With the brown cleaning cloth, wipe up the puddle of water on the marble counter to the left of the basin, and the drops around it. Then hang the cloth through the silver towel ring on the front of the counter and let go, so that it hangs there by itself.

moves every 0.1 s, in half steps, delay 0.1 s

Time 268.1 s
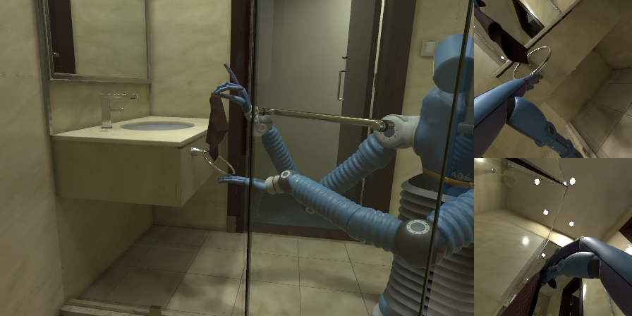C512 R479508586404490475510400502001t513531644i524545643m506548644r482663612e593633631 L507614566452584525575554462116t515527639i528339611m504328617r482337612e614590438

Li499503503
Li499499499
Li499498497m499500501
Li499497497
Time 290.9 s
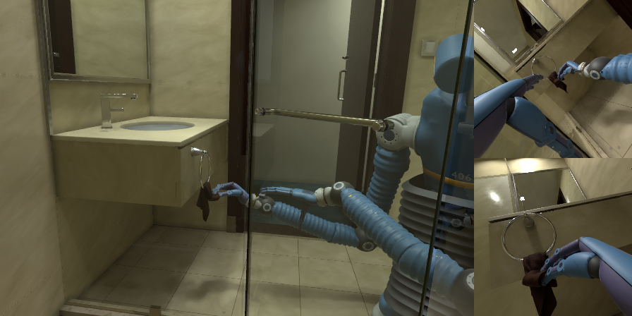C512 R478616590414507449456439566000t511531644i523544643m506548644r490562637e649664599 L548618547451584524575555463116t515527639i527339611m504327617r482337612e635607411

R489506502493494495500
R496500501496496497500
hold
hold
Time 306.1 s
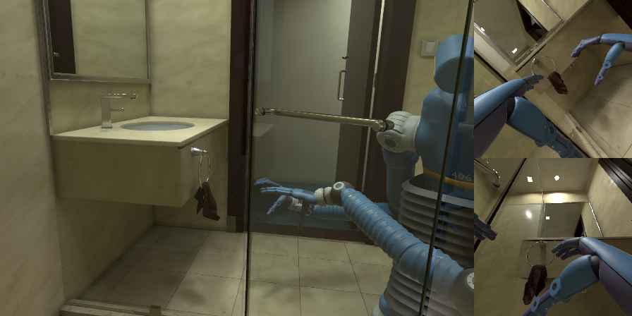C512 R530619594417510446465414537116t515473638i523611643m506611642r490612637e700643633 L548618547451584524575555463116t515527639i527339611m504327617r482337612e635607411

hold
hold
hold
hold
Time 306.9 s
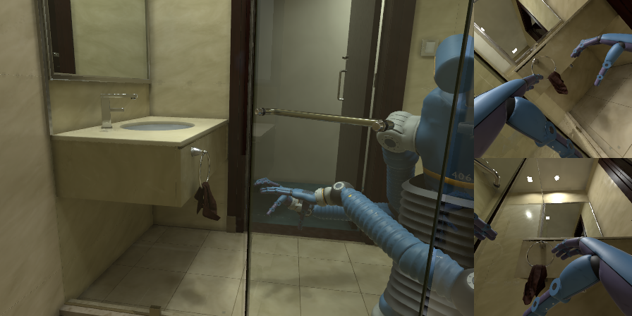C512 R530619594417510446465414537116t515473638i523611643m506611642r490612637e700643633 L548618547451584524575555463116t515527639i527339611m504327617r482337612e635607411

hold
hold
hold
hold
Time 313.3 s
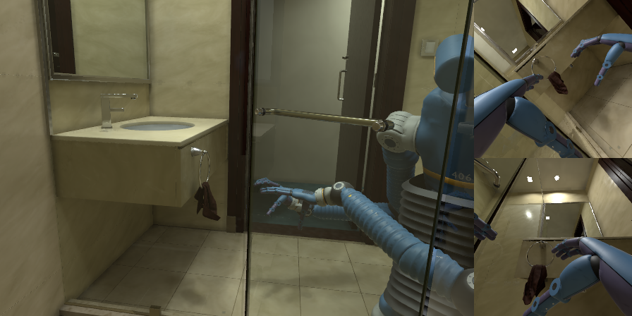C512 R530619594417510446465414537116t515473638i523611643m506611642r490612637e700643633 L548618547451584524575555463116t515527639i527339611m504327617r482337612e635607411

hold
hold
hold
hold
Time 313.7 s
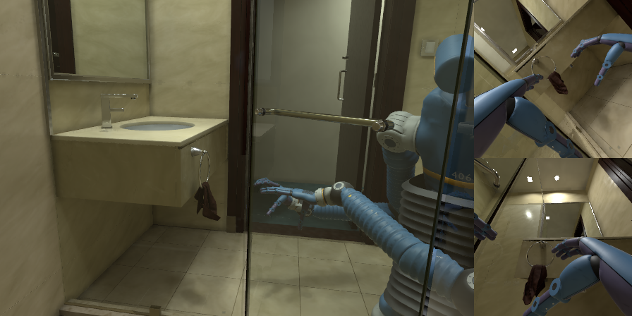C512 R530619594417510446465414537116t515473638i523611643m506611642r490612637e700643633 L548618547451584524575555463116t515527639i527339611m504327617r482337612e635607411

hold
hold
hold
hold
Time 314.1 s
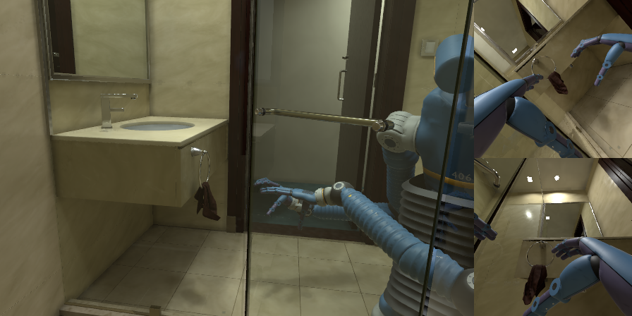C512 R530619594417510446465414537116t515473638i523611643m506611642r490612637e700643633 L548618547451584524575555463116t515527639i527339611m504327617r482337612e635607411

hold
hold
hold
hold
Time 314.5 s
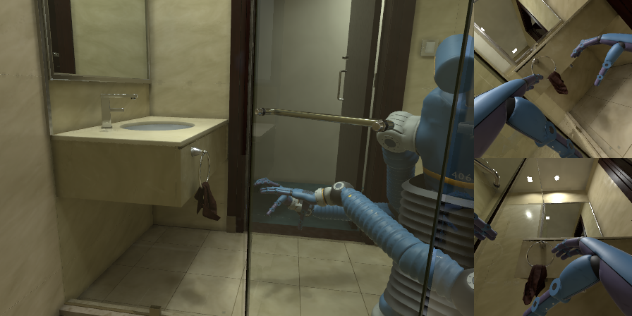C512 R530619594417510446465414537116t515473638i523611643m506611642r490612637e700643633 L548618547451584524575555463116t515527639i527339611m504327617r482337612e635607411

hold
hold
hold
hold
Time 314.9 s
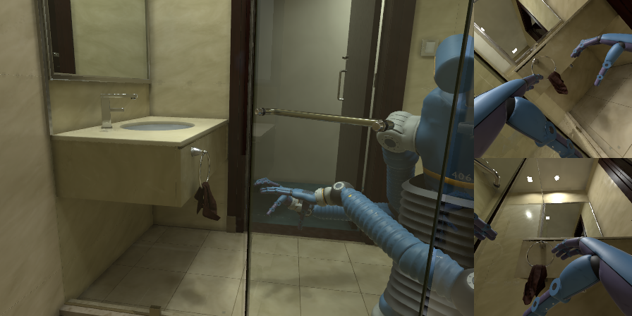C512 R530619594417510446465414537116t515473638i523611643m506611642r490612637e700643633 L548618547451584524575555463116t515527639i527339611m504327617r482337612e635607411

hold
hold
hold
hold
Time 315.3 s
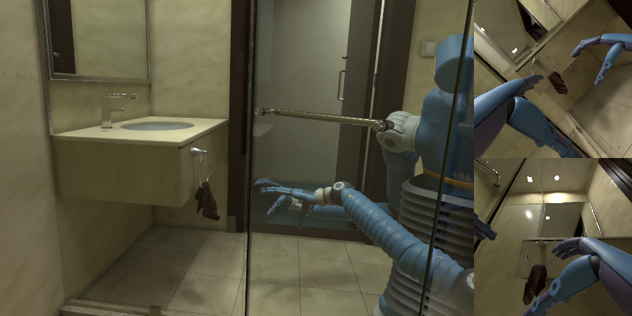C512 R530619594417510446465414537116t515473638i523611643m506611642r490612637e700643633 L548618547451584524575555463116t515527639i527339611m504327617r482337612e635607411

hold
hold
hold
hold
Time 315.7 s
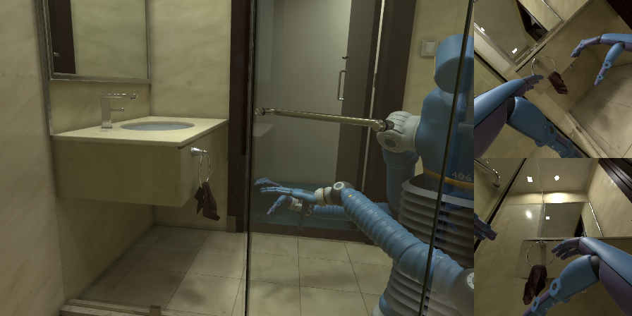C512 R530619594417510446465414537116t515473638i523611643m506611642r490612637e700643633 L548618547451584524575555463116t515527639i527339611m504327617r482337612e635607411

hold
hold
hold
hold
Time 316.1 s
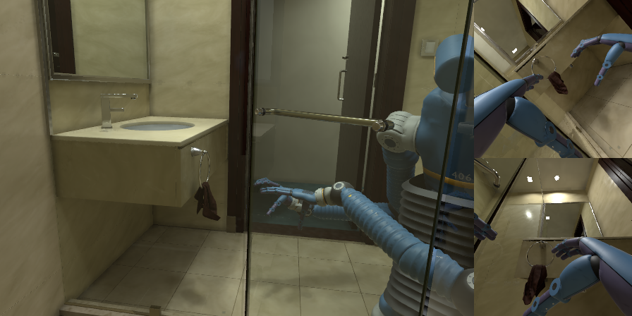C512 R530619594417510446465414537116t515473638i523611643m506611642r490612637e700643633 L548618547451584524575555463116t515527639i527339611m504327617r482337612e635607411

hold
hold
hold
hold
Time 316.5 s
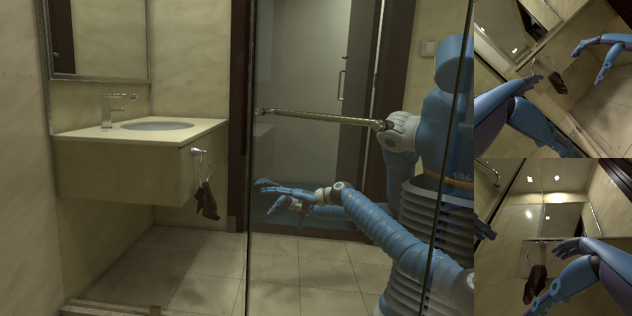C512 R530619594417510446465414537116t515473638i523611643m506611642r490612637e700643633 L548618547451584524575555463116t515527639i527339611m504327617r482337612e635607411

hold
hold
hold
hold
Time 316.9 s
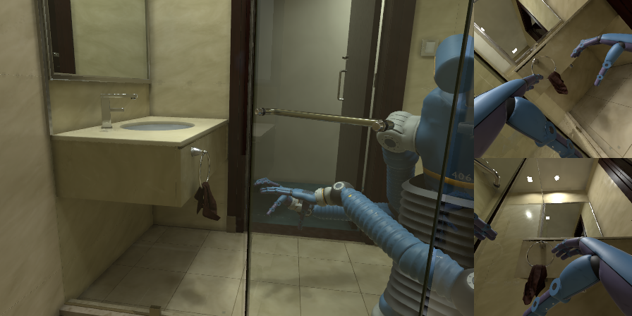C512 R530619594417510446465414537116t515473638i523611643m506611642r490612637e700643633 L548618547451584524575555463116t515527639i527339611m504327617r482337612e635607411

hold
hold
hold
hold
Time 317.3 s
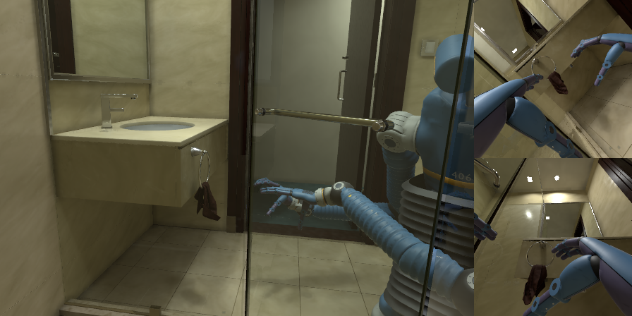C512 R530619594417510446465414537116t515473638i523611643m506611642r490612637e700643633 L548618547451584524575555463116t515527639i527339611m504327617r482337612e635607411

hold
hold
hold
hold
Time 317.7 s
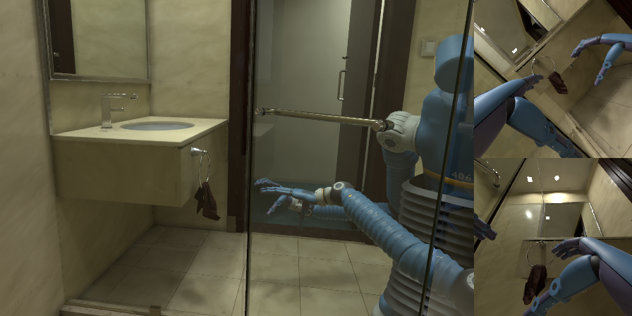C512 R530619594417510446465414537116t515473638i523611643m506611642r490612637e700643633 L548618547451584524575555463116t515527639i527339611m504327617r482337612e635607411

hold
hold
hold
hold
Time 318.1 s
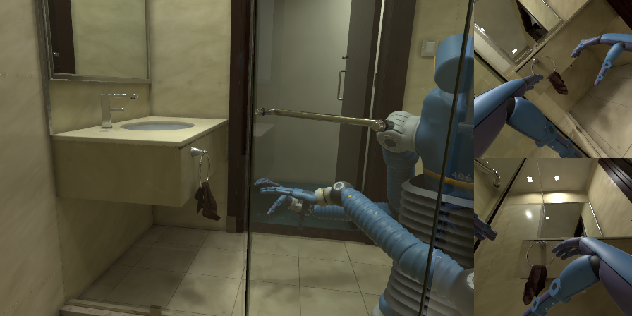C512 R530619594417510446465414537116t515473638i523611643m506611642r490612637e700643633 L548618547451584524575555463116t515527639i527339611m504327617r482337612e635607411

hold
hold
hold
hold
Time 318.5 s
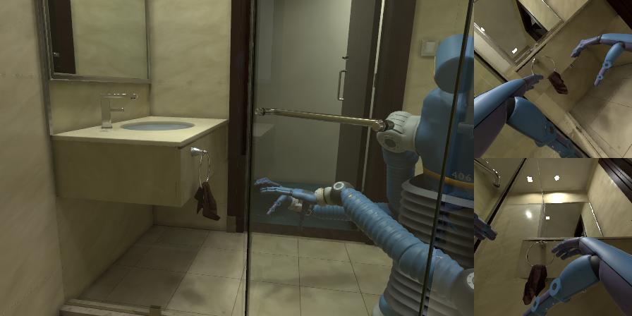C512 R530619594417510446465414537116t515473638i523611643m506611642r490612637e700643633 L548618547451584524575555463116t515527639i527339611m504327617r482337612e635607411

hold
hold
hold
hold
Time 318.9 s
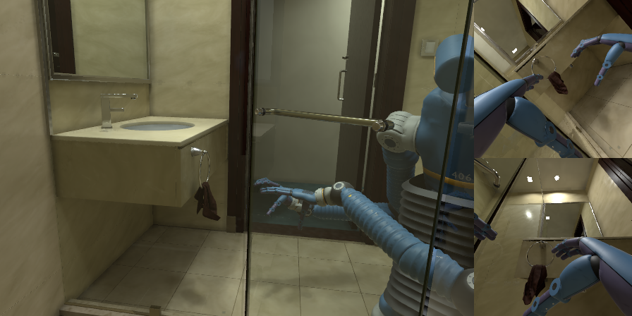C512 R530619594417510446465414537116t515473638i523611643m506611642r490612637e700643633 L548618547451584524575555463116t515527639i527339611m504327617r482337612e635607411

hold
hold
hold
hold
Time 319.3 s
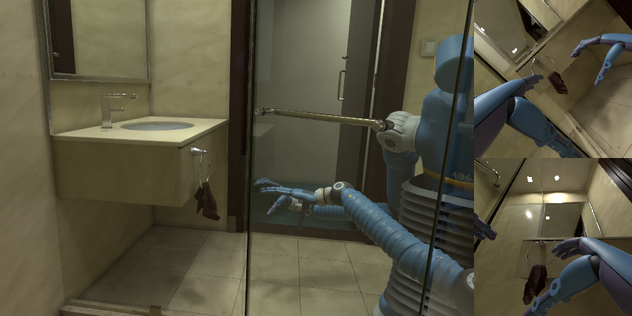C512 R530619594417510446465414537116t515473638i523611643m506611642r490612637e700643633 L548618547451584524575555463116t515527639i527339611m504327617r482337612e635607411

hold
hold
hold
hold
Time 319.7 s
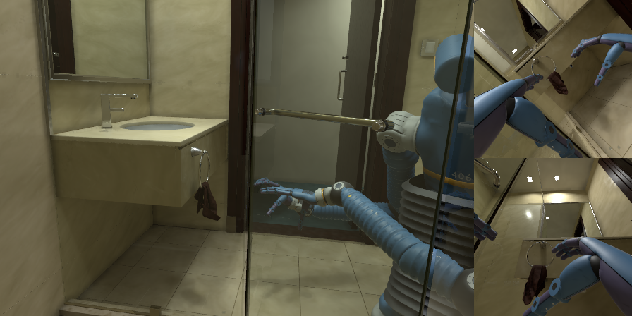C512 R530619594417510446465414537116t515473638i523611643m506611642r490612637e700643633 L548618547451584524575555463116t515527639i527339611m504327617r482337612e635607411

hold
hold
hold
hold
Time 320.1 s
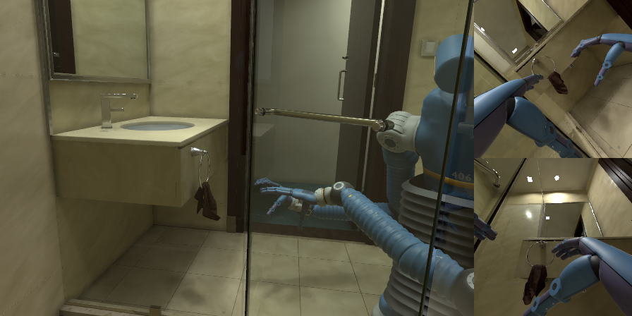C512 R530619594417510446465414537116t515473638i523611643m506611642r490612637e700643633 L548618547451584524575555463116t515527639i527339611m504327617r482337612e635607411

hold
hold
hold
hold
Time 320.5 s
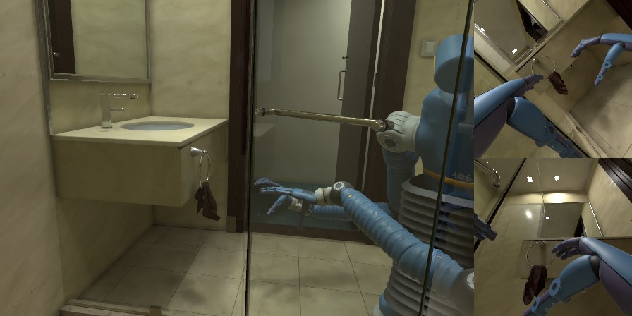C512 R530619594417510446465414537116t515473638i523611643m506611642r490612637e700643633 L548618547451584524575555463116t515527639i527339611m504327617r482337612e635607411

hold
hold
hold
hold
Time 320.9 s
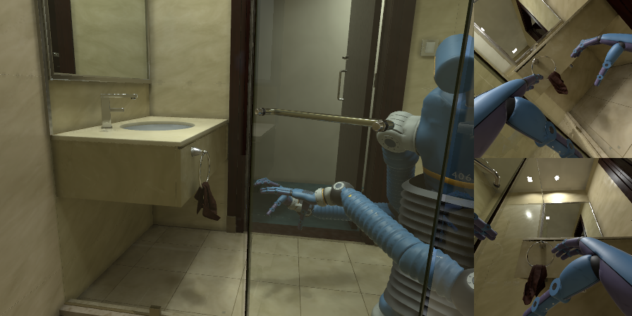C512 R530619594417510446465414537116t515473638i523611643m506611642r490612637e700643633 L548618547451584524575555463116t515527639i527339611m504327617r482337612e635607411

hold
hold
hold
hold
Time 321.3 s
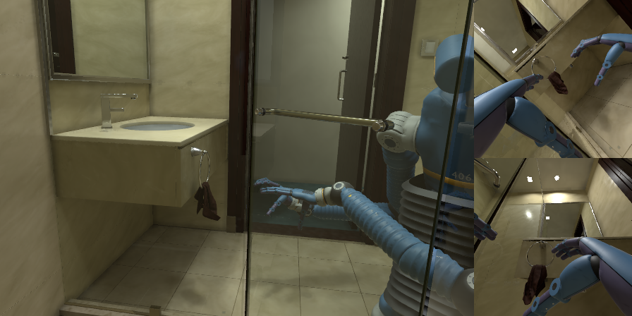C512 R530619594417510446465414537116t515473638i523611643m506611642r490612637e700643633 L548618547451584524575555463116t515527639i527339611m504327617r482337612e635607411

hold
hold
hold
hold
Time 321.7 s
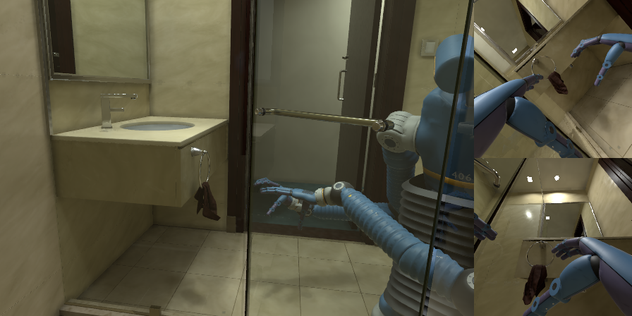C512 R530619594417510446465414537116t515473638i523611643m506611642r490612637e700643633 L548618547451584524575555463116t515527639i527339611m504327617r482337612e635607411

hold
hold
hold
hold
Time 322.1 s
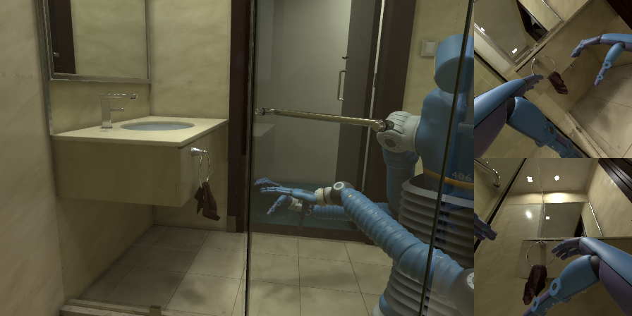C512 R530619594417510446465414537116t515473638i523611643m506611642r490612637e700643633 L548618547451584524575555463116t515527639i527339611m504327617r482337612e635607411

hold
hold
hold
hold
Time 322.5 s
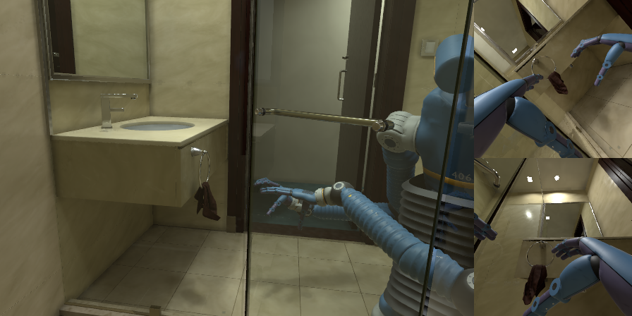C512 R530619594417510446465414537116t515473638i523611643m506611642r490612637e700643633 L548618547451584524575555463116t515527639i527339611m504327617r482337612e635607411

hold
hold
hold
hold
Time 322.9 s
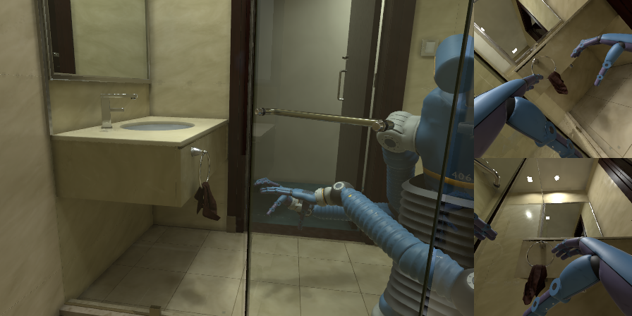C512 R530619594417510446465414537116t515473638i523611643m506611642r490612637e700643633 L548618547451584524575555463116t515527639i527339611m504327617r482337612e635607411

hold
hold
hold
hold
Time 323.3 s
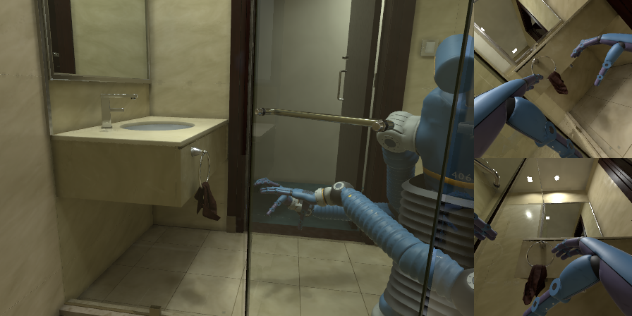C512 R530619594417510446465414537116t515473638i523611643m506611642r490612637e700643633 L548618547451584524575555463116t515527639i527339611m504327617r482337612e635607411

hold
hold
hold
hold
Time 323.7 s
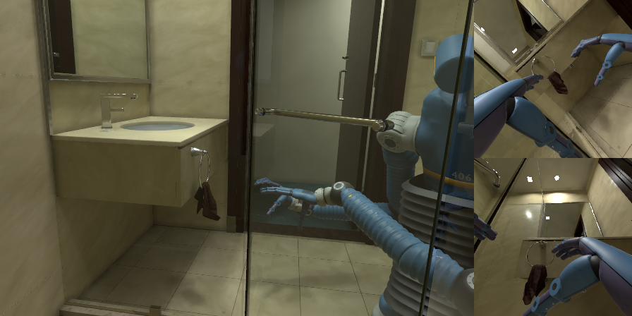C512 R530619594417510446465414537116t515473638i523611643m506611642r490612637e700643633 L548618547451584524575555463116t515527639i527339611m504327617r482337612e635607411

hold
hold
hold
hold
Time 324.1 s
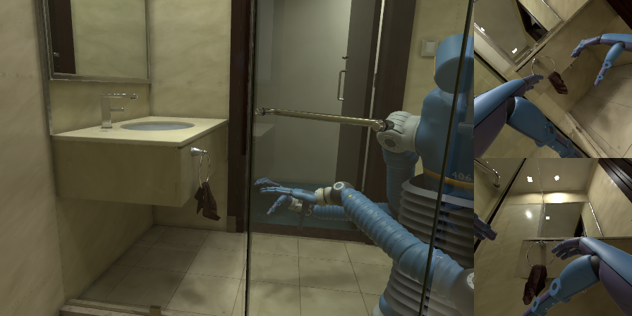C512 R530619594417510446465414537116t515473638i523611643m506611642r490612637e700643633 L548618547451584524575555463116t515527639i527339611m504327617r482337612e635607411

hold
hold
hold
hold
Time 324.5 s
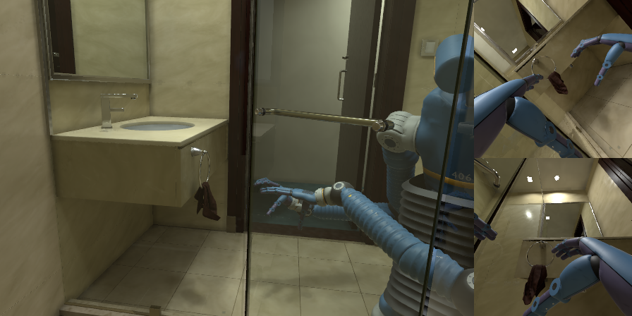C512 R530619594417510446465414537116t515473638i523611643m506611642r490612637e700643633 L548618547451584524575555463116t515527639i527339611m504327617r482337612e635607411

hold
hold
hold
hold
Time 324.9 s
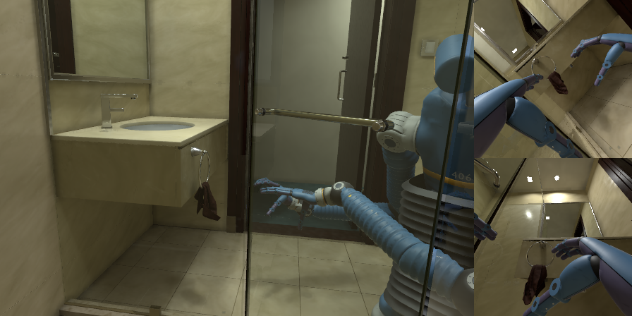C512 R530619594417510446465414537116t515473638i523611643m506611642r490612637e700643633 L548618547451584524575555463116t515527639i527339611m504327617r482337612e635607411

hold
hold
hold
hold
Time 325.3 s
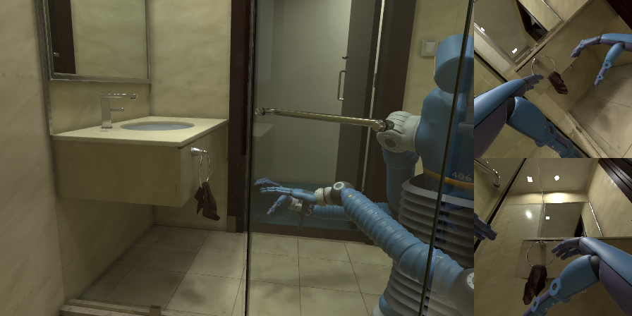C512 R530619594417510446465414537116t515473638i523611643m506611642r490612637e700643633 L548618547451584524575555463116t515527639i527339611m504327617r482337612e635607411

hold
hold
hold
hold
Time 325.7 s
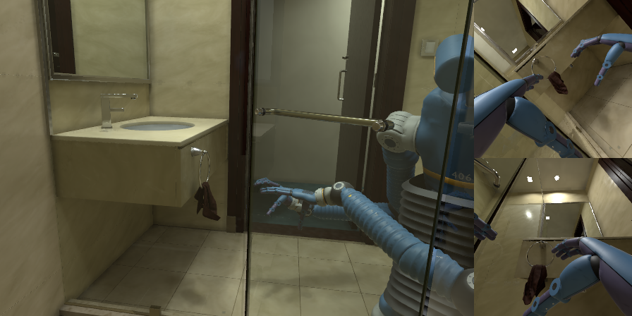C512 R530619594417510446465414537116t515473638i523611643m506611642r490612637e700643633 L548618547451584524575555463116t515527639i527339611m504327617r482337612e635607411

hold
hold
hold
hold
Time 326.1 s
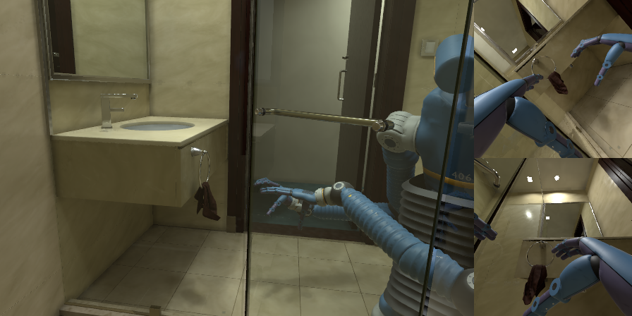C512 R530619594417510446465414537116t515473638i523611643m506611642r490612637e700643633 L548618547451584524575555463116t515527639i527339611m504327617r482337612e635607411

hold
hold
hold
hold
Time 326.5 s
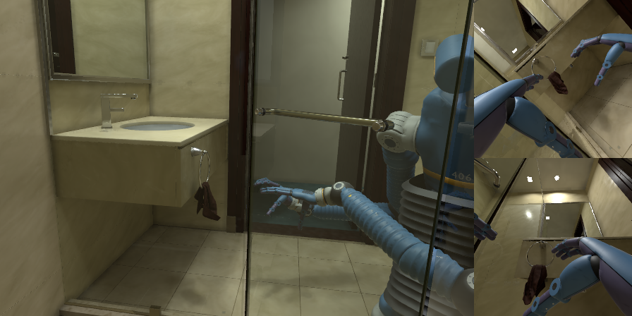C512 R530619594417510446465414537116t515473638i523611643m506611642r490612637e700643633 L548618547451584524575555463116t515527639i527339611m504327617r482337612e635607411

hold
hold
hold
hold
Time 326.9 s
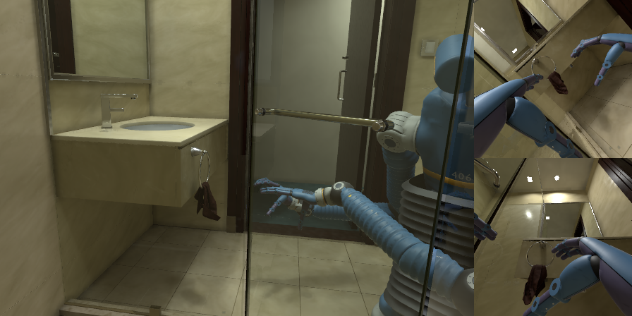C512 R530619594417510446465414537116t515473638i523611643m506611642r490612637e700643633 L548618547451584524575555463116t515527639i527339611m504327617r482337612e635607411

hold
hold
hold
hold
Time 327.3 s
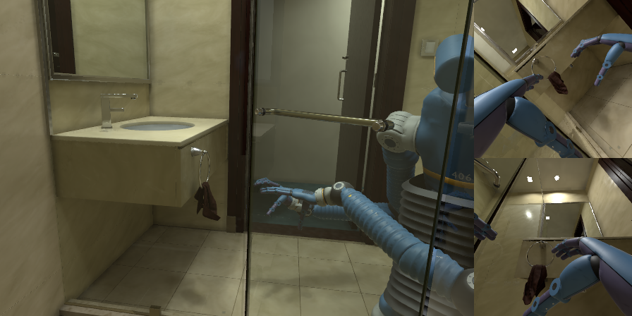C512 R530619594417510446465414537116t515473638i523611643m506611642r490612637e700643633 L548618547451584524575555463116t515527639i527339611m504327617r482337612e635607411

hold
hold
hold
hold
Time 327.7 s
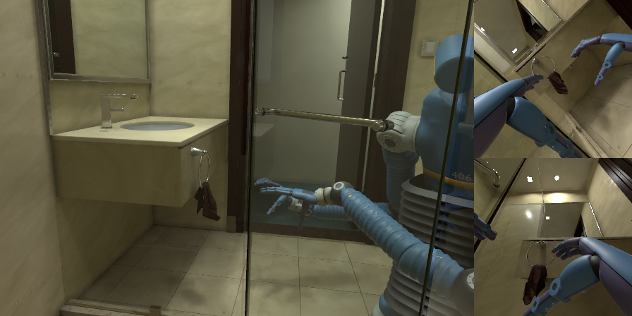C512 R530619594417510446465414537116t515473638i523611643m506611642r490612637e700643633 L548618547451584524575555463116t515527639i527339611m504327617r482337612e635607411

hold
hold
hold
hold
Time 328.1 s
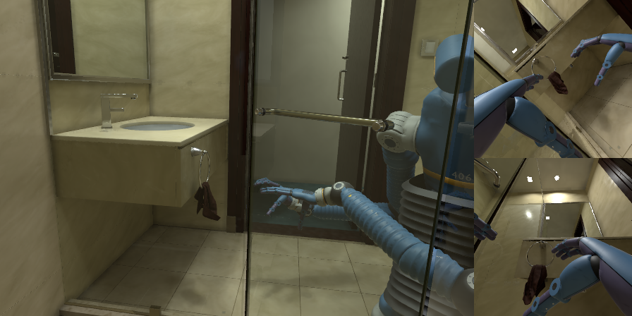C512 R530619594417510446465414537116t515473638i523611643m506611642r490612637e700643633 L548618547451584524575555463116t515527639i527339611m504327617r482337612e635607411

hold
hold
hold
hold
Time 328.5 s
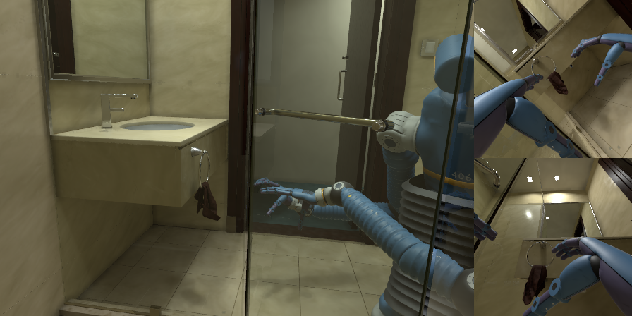C512 R530619594417510446465414537116t515473638i523611643m506611642r490612637e700643633 L548618547451584524575555463116t515527639i527339611m504327617r482337612e635607411

hold
hold
hold
hold
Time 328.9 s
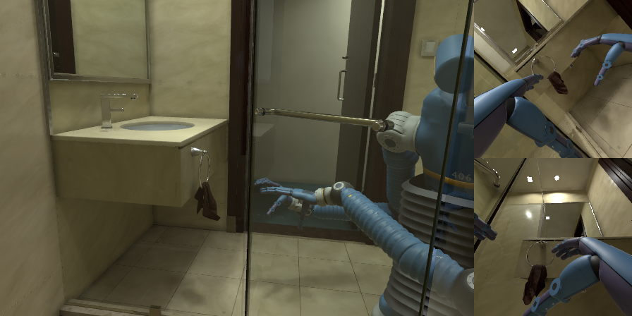C512 R530619594417510446465414537116t515473638i523611643m506611642r490612637e700643633 L548618547451584524575555463116t515527639i527339611m504327617r482337612e635607411

hold
hold
hold
hold
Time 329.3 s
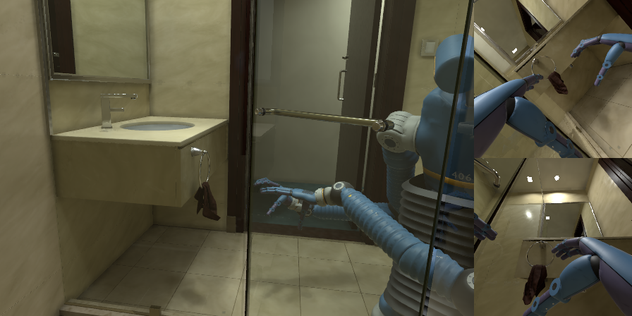C512 R530619594417510446465414537116t515473638i523611643m506611642r490612637e700643633 L548618547451584524575555463116t515527639i527339611m504327617r482337612e635607411

hold
hold
hold
hold
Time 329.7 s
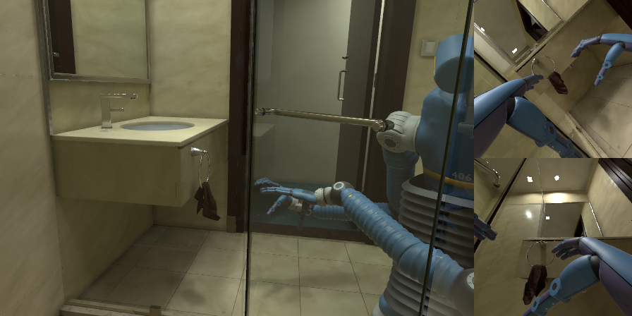C512 R530619594417510446465414537116t515473638i523611643m506611642r490612637e700643633 L548618547451584524575555463116t515527639i527339611m504327617r482337612e635607411

hold
hold
hold
hold
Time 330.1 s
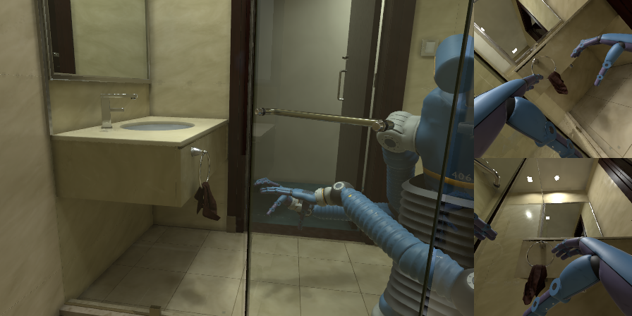C512 R530619594417510446465414537116t515473638i523611643m506611642r490612637e700643633 L548618547451584524575555463116t515527639i527339611m504327617r482337612e635607411

hold
hold
hold
hold
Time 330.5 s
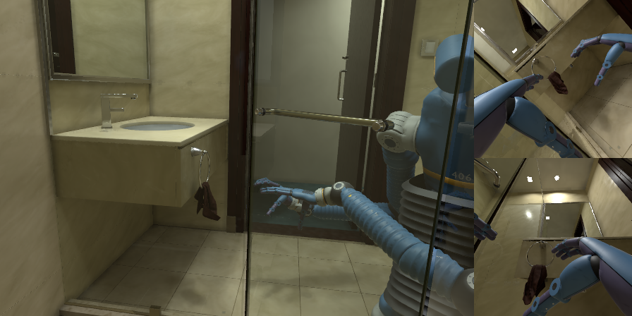C512 R530619594417510446465414537116t515473638i523611643m506611642r490612637e700643633 L548618547451584524575555463116t515527639i527339611m504327617r482337612e635607411

hold
hold
hold
hold
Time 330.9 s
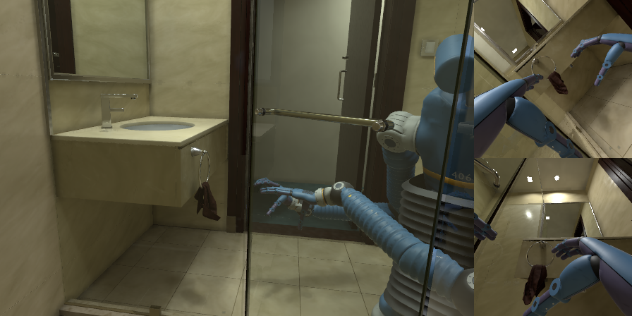C512 R530619594417510446465414537116t515473638i523611643m506611642r490612637e700643633 L548618547451584524575555463116t515527639i527339611m504327617r482337612e635607411

hold
hold
hold
hold
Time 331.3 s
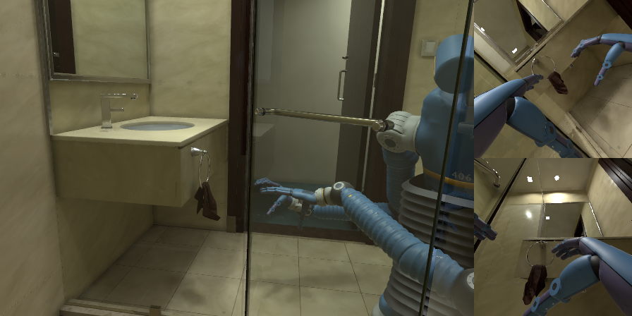C512 R530619594417510446465414537116t515473638i523611643m506611642r490612637e700643633 L548618547451584524575555463116t515527639i527339611m504327617r482337612e635607411

hold
hold
hold
Re494494511
